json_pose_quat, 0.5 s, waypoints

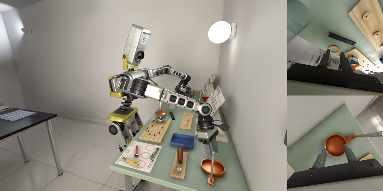R 610 -355 884, 26 -12 -96, -39 -92 1, 54. L 333 255 943, -39 -23 -89, 50 -87 0, 32. Base. Camera 549 -974 1314, -38 89 -26, 92 38 -5
{"right": {"position": [0.610, -0.355, 0.884], "rotation": [0.032, 0.970, -0.195, 0.142], "gripper": 0.054}, "left": {"position": [0.333, 0.255, 0.943], "rotation": [0.060, 0.939, 0.253, -0.225], "gripper": 0.032}, "base": [0.000, 0.000, 0.000]}

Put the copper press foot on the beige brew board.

{"right": {"position": [0.611, -0.353, 0.873], "rotation": [0.031, 0.969, -0.196, 0.146]}, "left": {"rotation": [0.060, 0.939, 0.252, -0.226]}}
